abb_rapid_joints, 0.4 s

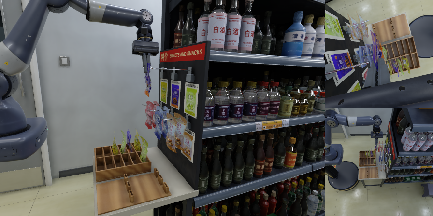R joints -5 38 52 -16 91 -85, 596 -13 1195, 0 -27 -96, -100 -1 0, 2. Torso joints 583. Camera 370 -758 1203, 37 90 -22, 93 -37 3
MoveAbsJ [-5.1,38.0,52.5,-15.8,90.8,-85.3], vmax, fine, tool0;
g_MoveTo 1.9;
Set_torso [582.6];

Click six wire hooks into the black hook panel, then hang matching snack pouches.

MoveAbsJ [-5.2,38.4,51.9,-16.1,91.0,-85.2], vmax, fine, tool0;
g_MoveTo 0.0;
